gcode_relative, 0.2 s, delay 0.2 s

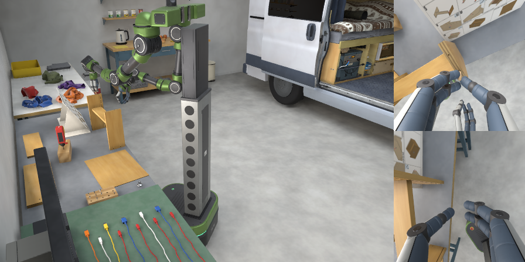R 552 -143 211, 27 8 -96, -49 -85 -21, 17, tips 0 -18 145, 12 17 147, -12 17 146. L 704 -49 314, -1 0 -100, 34 -94 0, 0, tips 0 10 145, 12 -8 146, -12 -4 145. Base. Camera -811 1781 1045, 33 -84 -43, -93 -36 -1

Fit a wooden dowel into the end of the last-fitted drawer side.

T1 G91 G1 X0.0 Y0.0 Z0.0 A0.0 B0.0 C0.0 S17.8
